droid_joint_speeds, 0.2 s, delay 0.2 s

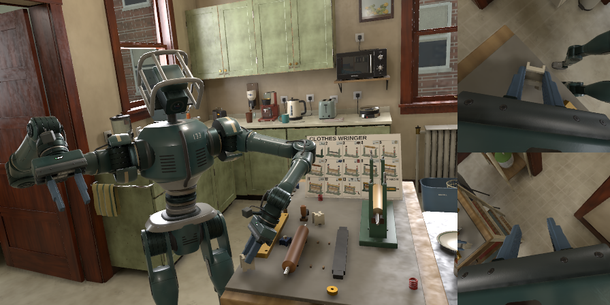R joints 108 72 -77 95 -88 79 10, 532 -386 387, 62 17 -76, 26 -97 0, 45. L joints 79 40 -97 94 -70 54 -58, 455 69 66, -10 -56 -82, -98 19 -1, 29. Torso joints 487. Base. Camera 1409 -360 655, -90 38 -23, 41 91 -10

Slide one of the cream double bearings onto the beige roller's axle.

[0.00, 0.00, 0.00, 0.00, 0.00, 0.00, 0.00, 0.59, 0.51, 0.24, -0.17, 0.27, -0.31, 0.16, 1.46, 0.76, 0.000, 0.000, 0.000, 0.00]
